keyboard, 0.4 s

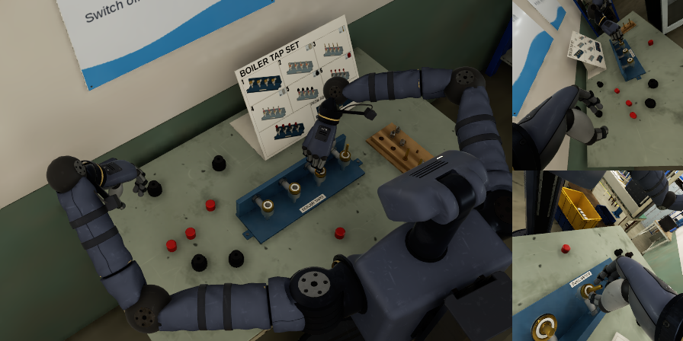R 186 1216 893, 0 100 0, -41 0 -91, 8, tips 15 30 124, 16 63 125, 7 44 67, -10 41 58, -22 40 53. L -287 1046 675, 0 100 0, -62 0 -78, 35, tips 15 -22 124, 24 -72 125, 6 -72 126, -10 -40 66, -21 -39 59. Base. Camera 2139, 0 81 58, 100 0 0

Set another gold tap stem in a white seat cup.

R> d1 r8 middle -1 0 4 ring 0 1 4 little 0 0 3 L> x1
